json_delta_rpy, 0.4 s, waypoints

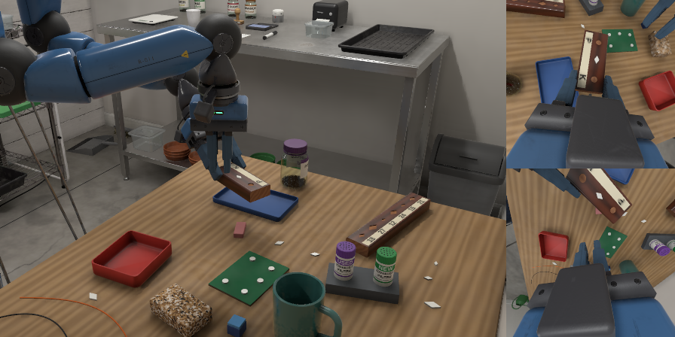R 493 -74 175, -1 2 -100, 100 4 -1, 14. L 495 39 109, 49 -56 -67, -75 -66 0, 49. Base. Camera 593 -867 561, -5 89 -44, 100 5 1

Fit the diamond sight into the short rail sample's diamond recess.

{"right": {"position": {"x": 0.6, "y": 1.0, "z": -0.3}, "rotation": {"roll": -0.2, "pitch": 0.0, "yaw": 0.0}}, "left": {"position": {"x": 10.7, "y": 69.0, "z": -33.6}, "rotation": {"roll": -0.3, "pitch": -0.3, "yaw": 20.0}, "grip": 0.42}, "base": {"forward": 0.0, "left": -0.1, "turn_left": 0.0}}
